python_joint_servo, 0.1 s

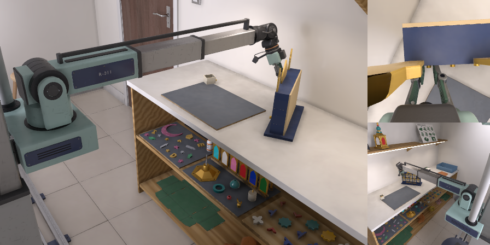R joints 1 90 260 260 -22 -78 62, 1077 -97 156, 21 -37 -91, -87 -49 0, 20. Torso joints 692. Base. Camera -218 -1088 801, 52 70 -49, 81 -59 1
arm.servo_j([0.014, 1.571, 0.260, 0.260, -0.380, -1.357, 1.083])
arm.gripper.move(0.020)
torso.move(0.692)
base.move(0.000, 0.000, 0.000)

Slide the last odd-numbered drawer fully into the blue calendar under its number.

arm.servo_j([0.012, 1.571, 0.259, 0.259, -0.381, -1.357, 1.085])
